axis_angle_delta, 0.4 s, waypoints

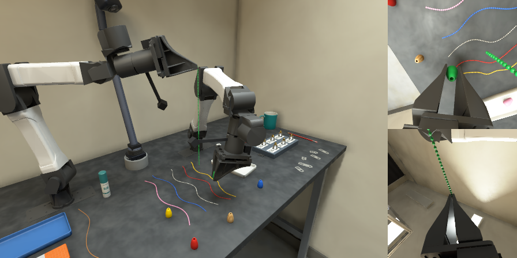R 348 48 432, 65 73 21, -76 65 5, 3. L 403 81 106, -4 -16 -99, -85 53 -5, 19. Camera 786 -318 476, -72 60 -36, 64 76 -2

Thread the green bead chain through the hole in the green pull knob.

right position: 0.0 0.0 -0.1; rotation: -0.64 -0.68 0.36 0.4; gripper: 0.2
left position: -0.6 0.2 -0.1; gripper: 1.8
